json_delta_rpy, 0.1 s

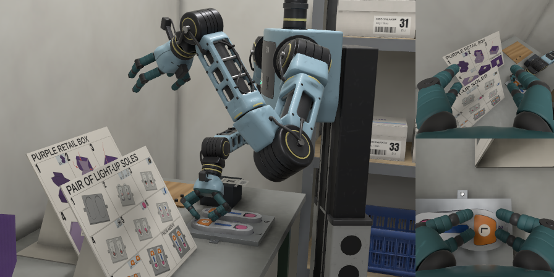R 276 -25 35, 18 47 -86, 93 -36 -1, 31, tips 18 -24 109, 19 23 109, -19 24 109, -19 -24 109. L 412 199 454, 44 -69 -57, -85 -53 0, 85, tips 19 51 131, 19 -51 131, -19 -51 131, -19 51 131. Base. Camera 383 1582 592, -7 -98 -19, -100 6 3

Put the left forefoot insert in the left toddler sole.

{"right": {"position": {"x": 0.5, "y": -0.5, "z": 14.4}, "grip": 0.46, "thumb": {"thumb_x": 0.0, "thumb_y": -11.0, "thumb_z": 10.0}, "index": {"index_x": 0.0, "index_y": 13.0, "index_z": 13.0}, "middle": {"middle_x": 0.0, "middle_y": 13.0, "middle_z": 12.0}, "ring": {"ring_x": 0.0, "ring_y": -14.0, "ring_z": 13.0}}, "left": {"grip": 0.77}}
